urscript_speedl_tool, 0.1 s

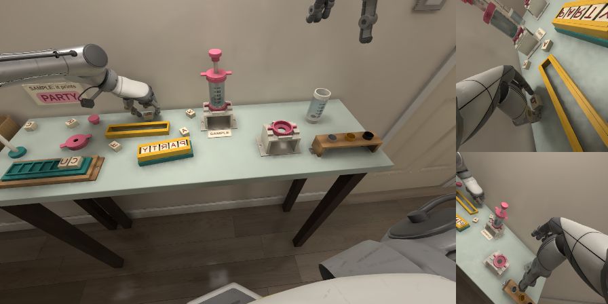R 193 111 404, 0 100 0, -35 0 94, 104, tips 9 -10 133, 25 112 135, 7 113 135, -11 113 131. L -281 429 560, -6 95 29, -98 0 -21, 26, tips 14 -22 134, 16 -80 135, 7 -47 80, -11 -43 71. Base. Camera 448, 0 75 66, 100 0 0

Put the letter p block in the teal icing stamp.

speedl(in_tool([0.000, 0.000, 0.000, 0.00, 0.00, 0.00]), a=5) # right
rq_move(0) # right
set_thumb([0.000, 0.000, 0.000]) # right
set_index([0.000, 0.000, 0.000]) # right
set_middle([0.000, 0.000, 0.000]) # right
set_ring([0.000, 0.000, 0.000]) # right
speedl(in_tool([0.000, 0.000, 0.000, 0.00, 0.00, 0.00]), a=5) # left
rq_move(204) # left
set_thumb([0.004, -0.031, 0.000]) # left
set_index([0.000, 0.030, 0.000]) # left
set_middle([0.000, 0.000, 0.000]) # left
set_ring([0.000, 0.000, 0.000]) # left
set_base([0.000, 0.000, 0.00])
